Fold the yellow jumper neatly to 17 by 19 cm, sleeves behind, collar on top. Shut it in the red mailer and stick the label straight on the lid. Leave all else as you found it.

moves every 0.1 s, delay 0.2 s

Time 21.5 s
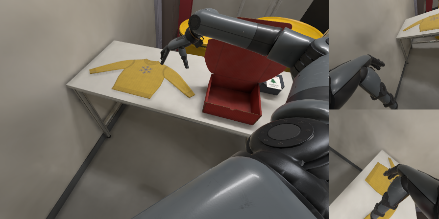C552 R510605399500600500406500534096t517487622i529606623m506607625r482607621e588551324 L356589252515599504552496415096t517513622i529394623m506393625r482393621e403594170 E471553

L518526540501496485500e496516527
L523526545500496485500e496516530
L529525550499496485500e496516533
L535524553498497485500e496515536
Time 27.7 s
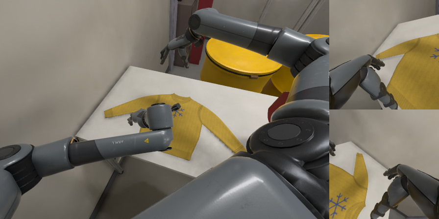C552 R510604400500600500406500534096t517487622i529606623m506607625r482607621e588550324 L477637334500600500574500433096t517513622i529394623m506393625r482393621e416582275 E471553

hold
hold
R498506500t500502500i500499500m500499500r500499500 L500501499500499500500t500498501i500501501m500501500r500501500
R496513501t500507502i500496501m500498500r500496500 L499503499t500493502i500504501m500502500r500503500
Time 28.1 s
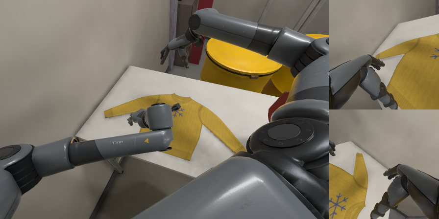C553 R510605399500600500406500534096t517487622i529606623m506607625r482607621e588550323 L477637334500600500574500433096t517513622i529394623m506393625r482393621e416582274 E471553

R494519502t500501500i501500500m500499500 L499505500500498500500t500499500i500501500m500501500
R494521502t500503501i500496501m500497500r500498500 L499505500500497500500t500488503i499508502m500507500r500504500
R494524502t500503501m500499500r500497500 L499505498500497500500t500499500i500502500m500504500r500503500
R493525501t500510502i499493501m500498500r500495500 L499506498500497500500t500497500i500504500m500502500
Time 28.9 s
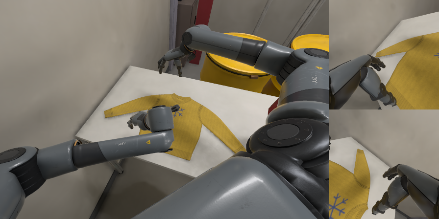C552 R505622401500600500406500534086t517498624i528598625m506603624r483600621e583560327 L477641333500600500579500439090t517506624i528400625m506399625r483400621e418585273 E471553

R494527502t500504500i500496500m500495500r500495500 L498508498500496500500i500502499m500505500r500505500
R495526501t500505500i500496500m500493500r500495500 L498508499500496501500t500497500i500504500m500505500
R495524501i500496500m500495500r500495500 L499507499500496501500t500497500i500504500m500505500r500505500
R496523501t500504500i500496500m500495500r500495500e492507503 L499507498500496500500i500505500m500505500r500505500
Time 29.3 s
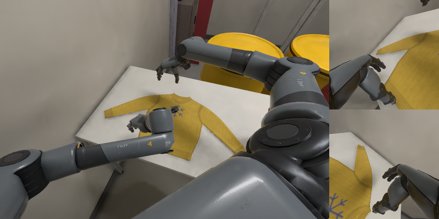C553 R503633402500600500406500534077t517501624i528593625m506595624r483593621e579566328 L476645333500600500582500443080t517501624i528405625m506404625r483406621e419587272 E471553

R496521502t500504500i500496500m500495500r500495500e492507502 L498507498500497500500t500497500i500504500m500505500r500505500
R497518502t499504500i500496500m500495500r500495500 L498507498500497500500t500495500i500504500m500505500r500505500
R497517501t499504500i500496500m500495500r500495500 L499507499501497500500t500497500i500505500m500505500r500504500
R498515501t500504500i500496500m500495500r500496500 L499507499500497500500t500495500m500505500r500505500
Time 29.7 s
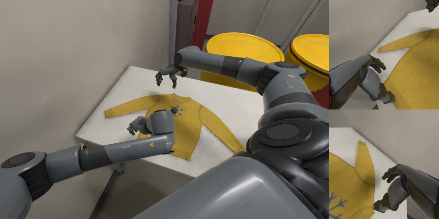C553 R501643403500600500406500534066t517506624i527588625m506588624r484587621e575570329 L475648332500600500585500448071t517498624i527410625m506410625r484412621e420589272 E471553

R499513501t500504500i500496500m500496500 L499506499500497500500t500498500i500505500m500505500
R500511501t500504500i500496500m500496500r500497500 L499505498500497500500t500497500i500505500m500505500r500504500
R499508500t500505500m500498500r500498500 L499504498500498500500t499498500
R499506501t501515498i499492499m500495499 L499503499500498500500t499498500
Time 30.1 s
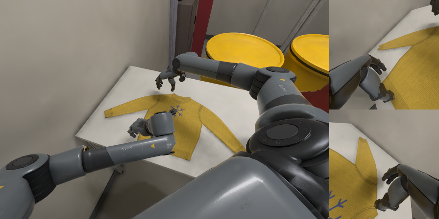C553 R500649403500600500406500534056t517510624i527583625m506583625r484583621e573574329 L474651332500600500588500452061t517493624i527416625m506416625r484417621e421590271 E471553

Rt500502500i500498500m500499500 Lt500497500
R500501500t500497500i500501500
L500500500t500497500
Rt500496500i500502500m500501500 Lt500499500i500502500m500501500
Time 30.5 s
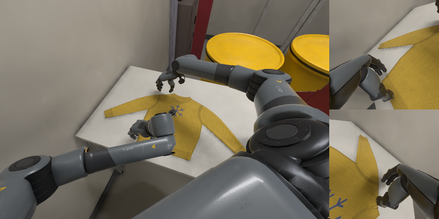C553 R500652403500600500406500534044t517518623i526578625m506579624r484581621e572575329 L474652331500600500589500454056t517491624i527419625m506419625r484419621e422591271 E471553

Li500501500
R500501498 L500501499t500496500i500503500m500502500
R500503496 L501503499t501489499i500506500m500503500
R501504495 L501504498t500499500i500500499m500500499
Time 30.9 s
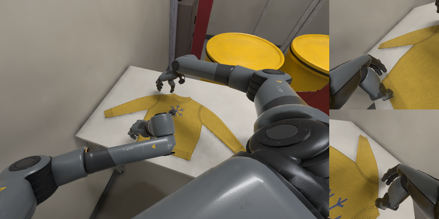C553 R500652403500600500406500534051t517513623i527581625m506581624r484581621e572575329 L474652331500600500589500454053t517489624i527420625m506419625r484419621e422591271 E471553

R501504495 L501504498i500497500m500499500
R501504495 L500504498m500498500
R501504496 L500504499e500498501
R501503496 L500504499
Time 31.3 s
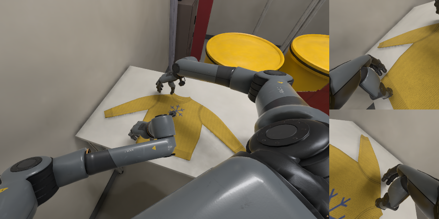C553 R500654401500600500406500534052t517513623i527581625m506581624r484581621e574575328 L475654331500600500589500454051t517487624i527420625m506420624r484419621e422592270 E471553

R500503496 L501503499
R500504496 L501504498
R501505496 L500504498
R501505497 L500505499
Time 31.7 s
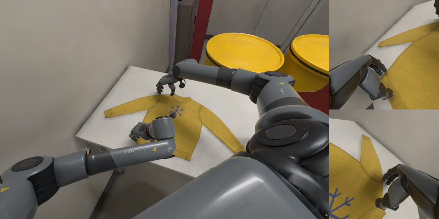C553 R501655399500600500406500534052t517513623i527581625m506581624r484581621e574576327 L475656330500600500589500454052t517487624i527419625m506419624r484419621e422592271 E471553

R501505498 L500505499
R500505499 L501505499
R500506499 L500505500
R500505500 L500506500
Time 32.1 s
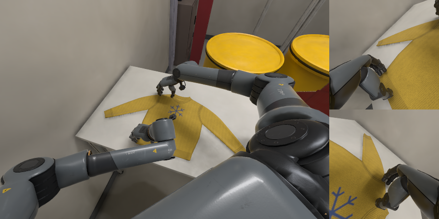C553 R501658398500600500406500534052t517513623i527581625m506581624r484581621e574577327 L475658330500600500589500454052t517487624i527419625m506419624r484419621e423592270 E471553

R499505500 L500506500
R499505500 L500505500
R500505500 L500505499
R500505500 L500505499
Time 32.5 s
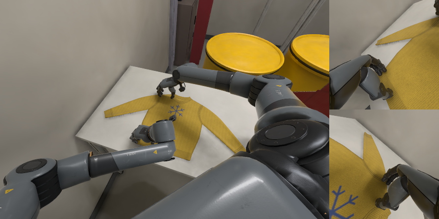C553 R501660398500600500406500534052t517513623i527581625m506581624r484581621e573578327 L475660330500600500589500454052t517487624i527419625m506419624r484419621e423593270 E471553

R500504500 L500505500
R500499500 L500500500
Lt500500499
hold
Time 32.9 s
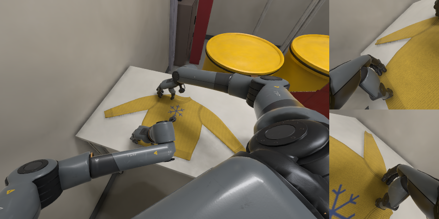C552 R501661399500600500406500534052t517513623i527581625m506581624r484581621e573579327 L475661330500600500589500454052t517487624i527419625m506419624r484419621e424594270 E471553

hold
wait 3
R500501500 L500501500
R500503499 L500502500m500499501
R500504499
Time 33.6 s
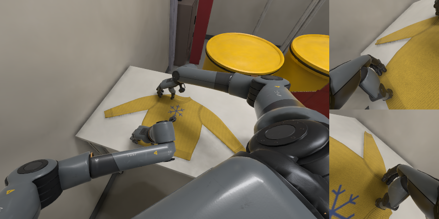C553 R501661399500600500406500534052t517513623i527581625m506581624r484581621e573578327 L475661330500600500589500454052t517488623i527419625m506419624r484419621e424594270 E471553

R500504500 L500503500t500500501
R500504500 L500503500
R500504500 Lm500499500
R500505500
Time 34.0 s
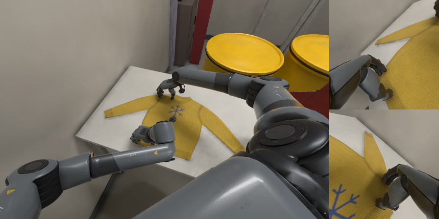C552 R501662399500600500406500534052t517512623i527581625m506581624r484581621e573579327 L475661330499600500589501454052t517488623i527419625m506419625r484419621e424594270 E471553

Li500501500m500499500
hold
Rt500503500i500498500m500498500r500498500 Lt500499500i500503500m500502500r500502500
R501504500t500508500i500496500r501494500 L499504500t500493499i500504500r501506500
Rt501516498i499492499m500496499 Lt501485498i499508499m500504499
Rt501520497i499489499m500495499r500495500 L500503500t502479496i499511498m500506499
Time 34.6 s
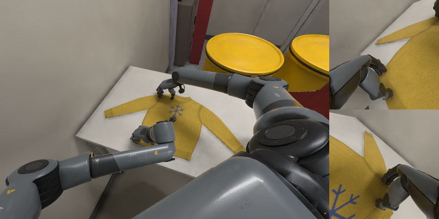C552 R501662399500600500406500534050t517513623i527580625m506580624r485579621e572579327 L475661330500600501589500454050t517486624i527420625m506420624r485421621e424594270 E471553

Rt501519497i499489499m500494500r500496500 L500503500t502482496i499511498m500507499r500504500
R500504500t501509499i499493499m500495500r500495500 Lt501491498i499507499m500506500r500505500
Rt500501501m500496501r501494500 L500503500t499500501i500502501r501506500
Rt500497501i500499500m500497500r501494500 Lt499504502m500503501r501506500
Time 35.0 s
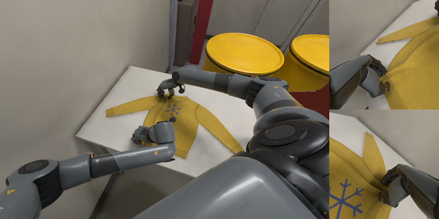C552 R501662399500600501406499534021t518533621i526569624m506573624r485573621e572579327 L475662330500600500589500454020t519466620i526431623m506427623r485427621e424594270 E471553

R501504500t499496502i500500501r500495500 Lt499506502i500499501m500501501
R501505500t500495501m500498500r500496500 Lm500502501r500504500
Lr500503500
Rr500498500 Lt500503501
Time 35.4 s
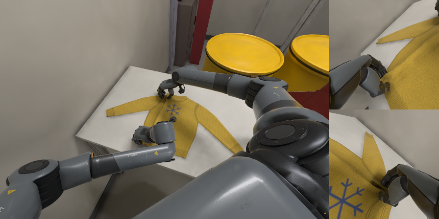C552 R500662399499600501406499534021t517531622i525567624m506570624r486566621e572579327 L475661330499600501589501454024t517471622i525432624m506430624r486433621e424594270 E471553

Rt499496501
Rt499495501i500502500m500501500r500501500 Lt500504501i500498501m500498501r500498500
Rt499492502i500505501m500503501r499507500 Lt500507501i500496501m500496501r499494500
R502505500t500490502i501507501m500505501r499510500 L499504500t499508501i501494501m500495501r499491500
Rt500490501i501507501 Lt499508501
Rt500490501m500503500 Lt500507500i501494500m500495500
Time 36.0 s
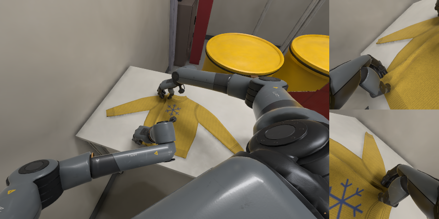C552 R500662399500600501406499534026t517527623i526569624m506571624r486568621e572579327 L475661330500600501589501454029t517475623i526430624m506429624r485431621e424594270 E471553

Rt500491500i500504500 L499503501t500506500
Li500496500m500496500
R502505499t500498500i500501500r500497500 Lt500500501i500500501m500501501r500502500
Rt500508500i500496500m500498500r501494500 L499504500t501491499i500504500m500502500r500505500
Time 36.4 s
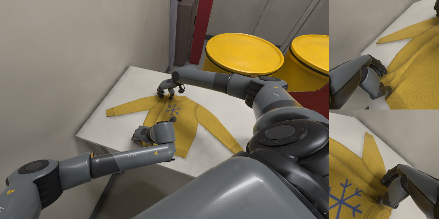C552 R500662399500600501406500534038t517520623i526575625m506575625r485575621e572579327 L475661330500600500589500454040t517482623i526425624m506425624r485426621e424594270 E471553

Rt501517498i499491499m500495499 Lt501480496i499510498m500505499
R501505500t502526494i499486497m500493498 L500504500t503470492i499515497m500508498r500504500
Rt503526492i499485497m500492498r500498500 L500503500i499514497r500503500
Rt501515495i499490498m500494499r500496500 Lt501487496m500506499r500504500
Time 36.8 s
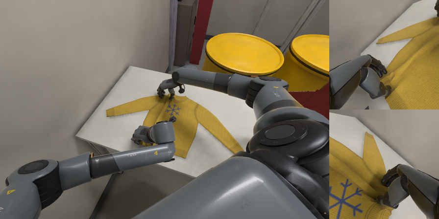C552 R501662399500600501406500534026t517528623i526570624m506572624r485569621e572579327 L475661330500600501589501454024t517470622i526431624m506428623r485430621e424594270 E471553

Rt500501500i500498500m500497500r500496500 L499502500t499501501i500503500m500503500r500505500
Rt499495503i500500501m500499501r500495500 L500503500t499505503i500500501m500502501r500505500
R501504500t499493503i500501501r500496500 Lt499507503i500499501r500504500
Rt499493503i500502501 Lt499507503i500498501r500503500
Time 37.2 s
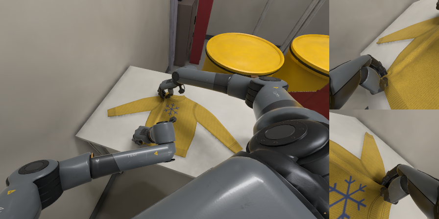C552 R501662399500600501406499534004t518543619i525562623m506566623r486565621e572579327 L475662330500600500589500454003t518456618i525439622m506435622r486435621e424594270 E471553

R501505500t499494502r500497500 Lt499507502i500498501m500500501r500503500
Rt500495502i500503501m500500501 Lt499506502i500497501
Rt500495502 L499504500t499506502m500499501
Rt500494502i500504502m500501501r500501500 L499504500t500507502i500497501r500499500
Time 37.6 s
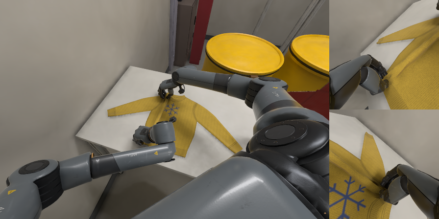C552 R500662399499600501406499534010t517537621i525562623m506565623r486561621e572580327 L475662330500600501589501454008t518462621i525439623m506436623r486439621e424594270 E471553

Rt499492501i500504501m500502500r500505500 Lt500509502i500495501m500497501r500495500
Rt499490501i500505501m500503500r499507500 Lt500510502i500495501m500496501r499493500
L499504500t499510502i500495501r499494500
Rt500492502i500505501m500502501 Lt499510502i500496501m500497501
R502505500t500497502i500502501m500499501r500499500 L499504500t499505502i500499501m500500501r500501500
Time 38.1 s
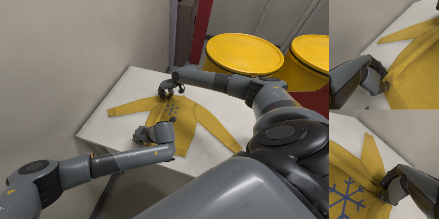C552 R500662399499600501406499534018t517531622i525564624m506567624r486566621e572580327 L475661331500600501589500454017t517468622i525435624m506434624r486434621e424594270 E471553

Rt500503500i500499500m500499500r500495500 L500504500t500502501i500499501m500499501r500503500
Rt501510498i500494499m500497499r501494500 L500504500t500496500i500502500m500501500r500505500
Rt501512497i499493499m500496499r500495500 Lt501491498i500505499m500503499r500505500
R501505500i500494499m500497499 L499503500t501491498
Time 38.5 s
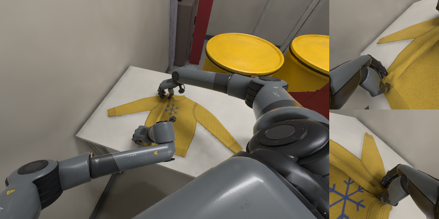C552 R501662399500600501406500534020t517529623i525566624m506567625r486565621e572579327 L475661330500600501589500454021t517471623i525433625m506433625r486434621e424594270 E471553

Rt501512496i499493498m500496499r500498500 Lt501487496i499508498m500505499
Rt501512496i499492498m500495499r500498500 L499503500t501486495i499508497m500505498r500502500
Rt501514495i499491497m500495499r500498500 L500503500t502482493i499512496m500507498
Rm500495499r500498500 Lt502487495i499509497r500502500
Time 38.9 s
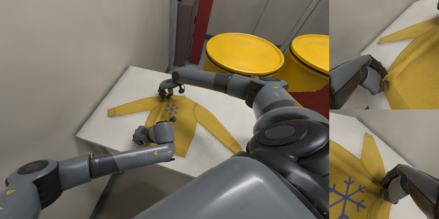C552 R500662399499600501406499534003t518541620i525559623m506563623r486561621e572579327 L475661330500600500589500454005t518459621i525439623m506437624r486439621e424594270 E471553

R502505500t501510497i499492498r500497500 L500503500m500504499
Rt501506498i500494498m500497499 Lt501490496i499508498r500502500
Rt501503499i500496499 Lt501493498i499506499m500503500r500502500
Ri500495499m500497500r500498500 Lt501492497i499507498
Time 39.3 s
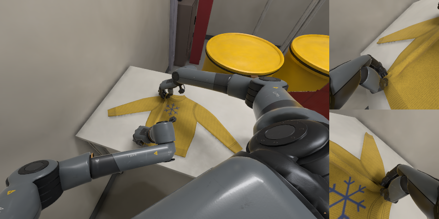C552 R500662399499600501406499534001t517542621i525559623m506561624r486558621e572580327 L475662330500600501589500454000t518457620i525440623m506439623r486441621e424594270 E471553

Rt501507497i499493498m500497499 L500504500t501488496i499509497m500505499r500502500
Rt501512495i499491497m500496498 Lt502485494i499511496m500506498
Rt503521491i499486495m500493497 Lt502481491i499514495m500507497
Rt503521490 Lt503480490m500508497r500501500
Rt503521490i499485494 Li499515494
Rt503522490m500492497r500499500
Ri499484494 L499503501t503479490i499516494r500501500
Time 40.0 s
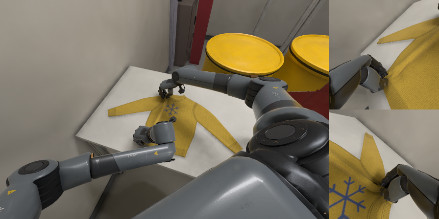C552 R500662399499600501406499534000t518542621i525558624m506559624r487555621e572580327 L475661330500600501589501454000t518456621i525440624m506440624r487444621e424594270 E471553

Lm500508497
Rt503522489r500499500
Rt503523489i499483493m500491497r500499500 L500504500
Lr500501500
R502505500 Li499517494m500509497
Rr500499500
Lt503478489
hold
Lr500501500
hold
R501503500 L499503500
R501499500 L499499500499501500500m500509496
R501494500 L500494500499503500500i499517493
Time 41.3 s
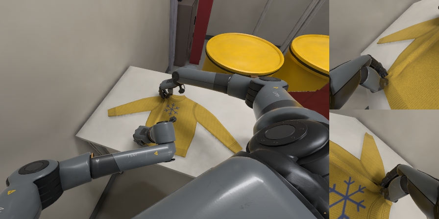C552 R500662399499600501406499534000t518543621i525559624m506559624r487553621e572579327 L475661330500600501589501454000t518457621i525441624m506441624r487446621e424594270 E471553

R501488500i499482493 L500488500500503499500t503477489
R501483499m500491496 L500484500500503499500
R501480499499501499500t503523489 L499482500500504500500
R501479500499502500500r500499500 L499480500500505500500
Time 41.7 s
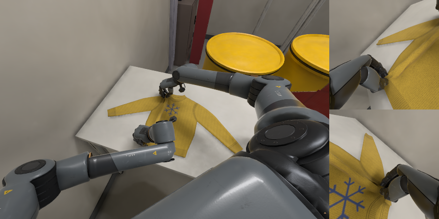C553 R501659398500600500406500534000t517543621i525559624m506558624r487553621e575577326 L475658330500600500587500451000t518457621i525441624m506441624r487446621e421593269 E471553

R503478500500503501500 L499479500501505500500
R506477499501504501500t503524488 L499478501503506500500e488488503
R510474498501505502500m500491496 L499475502504508500500
R514474496501506503500 L497475502505509500500
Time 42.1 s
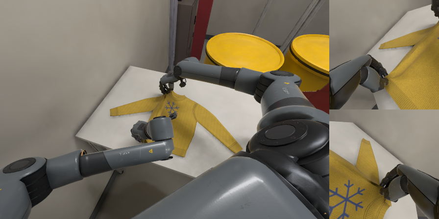C553 R502650398500600500407500537000t517543621i525558625m506558624r487553621e580572326 L475649330500600501583500444000t518457621i525440625m506441624r487446621e417589270 E471553

R516475495501507503500 L497475503505509500500
R516475495501507504500 L497475504505508500500
R515475496502507504500 L497475504506508500500
R514476495502507504500 L498477503506508500500i499518493e487486500
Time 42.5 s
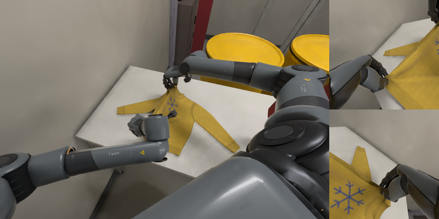C552 R508638397496600502411495546000t517543621i525558625m506558625r487552621e589564321 L474638332501600508575505434000t518457621i525440625m506441624r487446621e411584270 E471553

R513478495502506504500 L498478504506507500500e488485501
R512480495502506503500e514476488 L498479504506506500500
R511481495502505503500 L499481503505506500500
R510484495501505503500 L499484503504505500500t502477488
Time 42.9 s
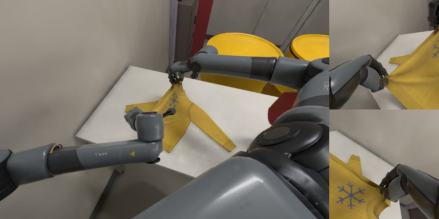C552 R514628395490599506417488554000t517543621i525558625m506558625r487552621e596554316 L473628334502599517567511427000t519456621i525440625m506441624r487446621e405578270 E471553

R509487496501504502500 L499487502504504500500
R506490498501503501500 L499490502503503500500
R503495499 L499495501501502500500
hold
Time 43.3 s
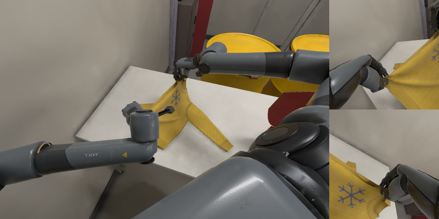C552 R518622393487599510421484560000t517543621i525558625m506558625r487552621e599547312 L473621335503597523562516423000t519456621i525440625m506442624r487446621e403575269 E471553

R500500500
hold
hold
hold
hold
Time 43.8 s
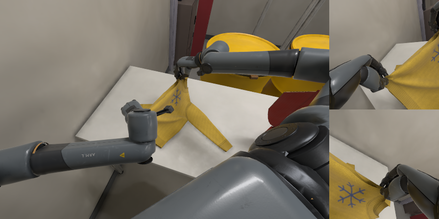C553 R518621393487599510422484560000t517543621i525558625m506558625r487552621e599547312 L473621335504597523561516422000t519456621i525440625m506442624r487446621e402575269 E471553

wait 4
R502494500501501501500 L500494502501501501500
R505488500502503502500 L499488504502502502500
R507485499502504503500 L499485505503503502500
R507483499502504503500 L499484506503504502500
R508481500503504502500 L499482507503504502500
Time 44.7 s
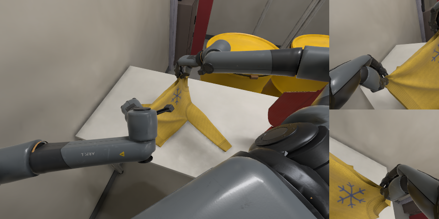C553 R519618393486598512424482562000t517543621i525558625m506559625r487552621e601543310 L472618336503597525559519422000t519456621i525440625m506442624r487446621e402573270 E471553

R508481500503505502500 L499480508504504502500e497487503
R509480500503505503500 L499479509504504502500e496485503
R510478500503505504500 L500479509504505502500
R509481500503505503500 L500482507503504502500
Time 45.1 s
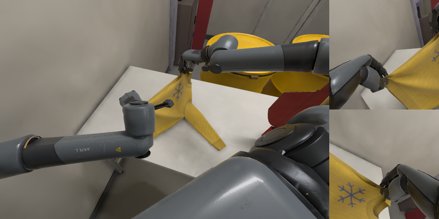C553 R523610394483597517429476566000t517543621i525558625m506559625r487552621e602534305 L472609340501595530554525419000t519456621i525440625m506442624r487446621e401568271 E471553

R506485499502503502500 L500485506502503501500
R505486500502503502500 L500487506502503501500
R505488500502503502500e503495493 L500488506503503502500
R506489499502503502500e505500493 L501488505503502501500
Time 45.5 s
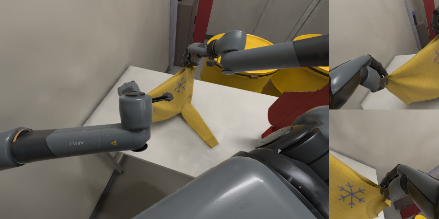C552 R526602394481596522434471569000t516543621i525558625m506559625r487552621e601526302 L472602343501594534549529418000t519456621i525440625m506442624r487446621e400564272 E471553

R506488498502503503500e506501491 L501488505502502501500
R507488498501503503500e505500491 L501488505502502501500
R506488499501503503500e504499491 L500488505502503501500
R508485499502504503500e505499488 L501483508503504502500
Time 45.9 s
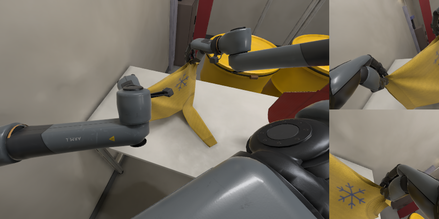C553 R528597394479594525438467571000t516543621i525558625m506559625r487552621e603526298 L473597346500593537545533417000t519456621i525440625m506442624r487446621e400562272 E471553

R510478500504506503500 L502478511504505503500
R513474500505507503500 L503474513505504503500
R514473500504507503500 L504473514505504503500e503484505
R514472501505507503500 L505473515505504503500e505482506
